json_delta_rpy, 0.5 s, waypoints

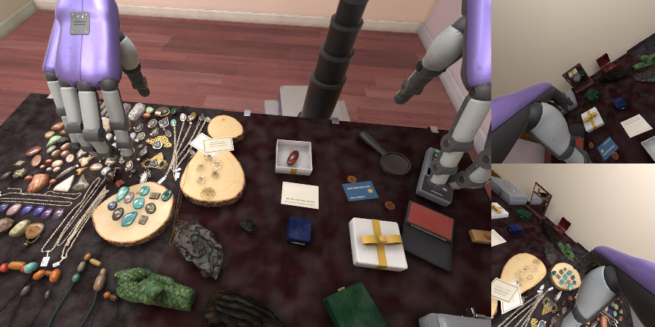R 651 -670 195, 0 0 -100, 100 0 0, 168, tips 26 -18 216, 37 182 218, 7 183 219, -22 184 213, -49 181 180. L 758 -81 272, 0 0 -100, -100 0 0, 168, tips 26 18 216, 37 -182 218, 7 -183 219, -22 -184 213, -49 -181 180. Camera 1070 -405 618, -57 0 -82, -1 100 0

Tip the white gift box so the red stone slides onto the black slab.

{"right": {"position": {"x": -0.7, "y": 0.5, "z": 0.0}, "grip": 0.86, "index": {"index_x": -7.2, "index_y": 0.0, "index_z": -1.0}, "middle": {"middle_x": 1.0, "middle_y": -77.6, "middle_z": -26.0}, "ring": {"ring_x": 1.0, "ring_y": -72.0, "ring_z": -12.0}, "little": {"little_x": 3.0, "little_y": -39.0, "little_z": 11.0}}, "left": {"position": {"x": 0.5, "y": 0.1, "z": -0.1}}}
